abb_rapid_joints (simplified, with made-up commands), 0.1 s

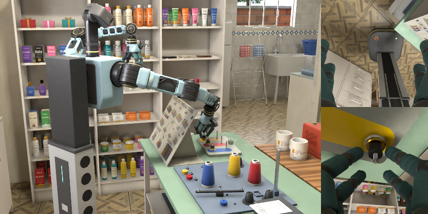R joints 68 43 -87 56 102 -61 -153, 589 -287 53, 12 32 -94, -94 35 0, 26, tips 19 -21 131, 19 21 131, -19 20 131, -19 -20 131. L joints 129 34 -107 89 -59 97 -38, 472 147 417, 0 0 -100, 0 -100 0, 112, tips 19 66 131, 19 -66 131, -19 -66 131, -19 66 131. Torso joints 735. Base. Camera -1008 -1306 672, 75 62 -24, 64 -77 -1
T_ROB_R: MoveAbsJ [68.2,42.8,-87.2,56.5,101.9,-60.6,-152.6], v10, fine, tool0;
T_ROB_R: g_MoveTo 26.3;
T_ROB_R: Set_thumb [18.6,-21.3,130.8];
T_ROB_R: Set_index [18.6,21.1,131.2];
T_ROB_R: Set_middle [-18.6,20.2,130.8];
T_ROB_R: Set_ring [-18.6,-20.2,130.8];
T_ROB_L: MoveAbsJ [128.8,34.3,-107.0,89.0,-58.8,96.8,-38.2], v10, fine, tool0;
T_ROB_L: g_MoveTo 111.7;
T_ROB_L: Set_thumb [18.6,66.1,131.0];
T_ROB_L: Set_index [18.6,-66.1,131.0];
T_ROB_L: Set_middle [-18.6,-66.1,131.0];
T_ROB_L: Set_ring [-18.6,66.1,131.0];
Set_torso [735.3];
Set_base [0.0,0.0,0.0];

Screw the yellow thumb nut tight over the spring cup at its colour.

T_ROB_R: MoveAbsJ [69.3,44.3,-87.1,59.0,101.4,-61.6,-151.1], v100, fine, tool0;
T_ROB_R: g_MoveTo 26.0;
T_ROB_R: Set_thumb [18.6,-21.9,130.9];
T_ROB_R: Set_index [18.6,20.7,131.1];
T_ROB_R: Set_middle [-18.6,20.6,130.9];
T_ROB_R: Set_ring [-18.6,-20.5,130.8];
T_ROB_L: MoveAbsJ [128.8,34.4,-107.0,89.1,-58.8,96.8,-38.2], v10, fine, tool0;
